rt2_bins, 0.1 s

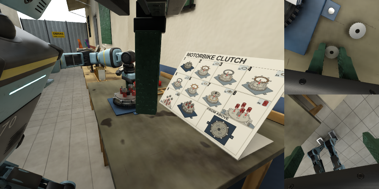R 398 -338 253, 0 0 -100, -35 -94 0, 110. L 486 394 15, -1 1 -100, -42 91 1, 24. Base. Camera 389 -398 307, 21 91 -36, 98 -22 1

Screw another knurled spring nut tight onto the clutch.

0 128 128 128 128 128 128 0 128 128 137 128 128 140 231 128 128 128
